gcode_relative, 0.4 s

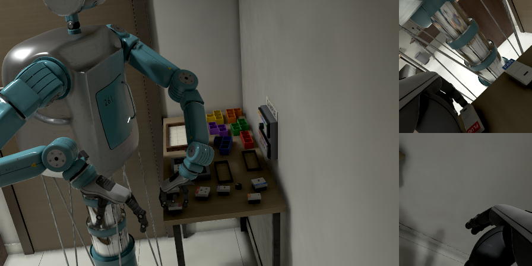R 276 -391 237, 0 0 -100, 100 0 0, 96, tips 15 -12 123, 21 106 124, 4 106 125. L 289 -30 29, 2 0 -100, 96 27 1, 34, tips 15 -13 124, 15 -81 125, 6 -43 74. Base. Camera 683 -1116 841, -23 87 -43, 97 21 -8

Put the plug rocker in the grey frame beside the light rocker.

T2 G91 G1 X-0.2 Y-0.4 Z-0.2 A0.0 B0.0 C0.0 S26.8
T2 M100 (thumb) -0.1 -5.0 0.0
T2 M100 (index) -0.3 5.3 -0.2
